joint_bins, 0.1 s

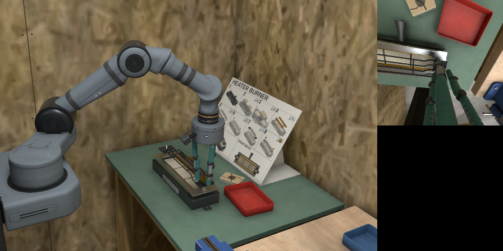R joints -55 78 45 77 -19 69 -95, 561 -46 103, 0 0 -100, 80 -60 0, 34. Torso joints 795. Base. Camera -110 -1090 826, 46 79 -40, 87 -49 3

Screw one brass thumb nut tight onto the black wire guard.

129 126 128 128 128 128 121 31 128 128 128 128
